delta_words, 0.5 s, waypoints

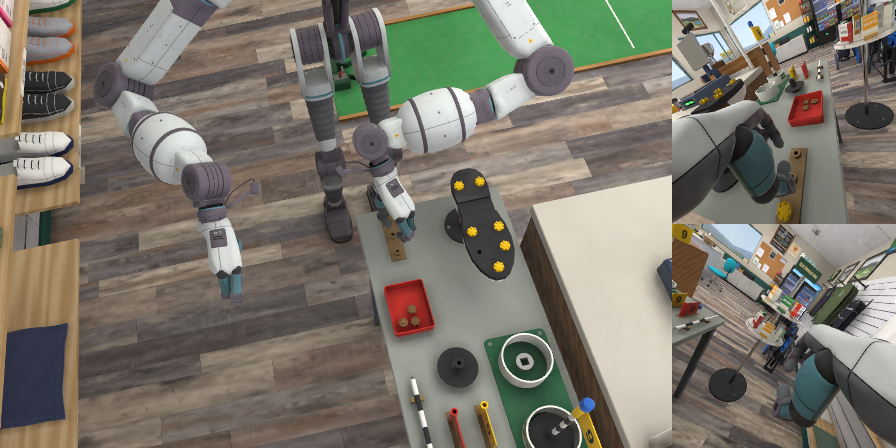R -324 1264 532, 2 93 -37, 16 -37 -91, 13, tips 24 35 134, 26 82 136, 9 54 93. L 32 1435 754, -1 98 -20, -63 15 77, 13, tips 24 -34 133, 26 -82 136, 9 -54 93. Base. Camera 2255, -7 88 48, 100 8 0

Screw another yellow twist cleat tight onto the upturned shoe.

R right 0 open 1t500500500i500499500m500500500 L left 11 down 23 away 65 tipaway 9 tipright 1t500501500i500500500m500500500 B500500500
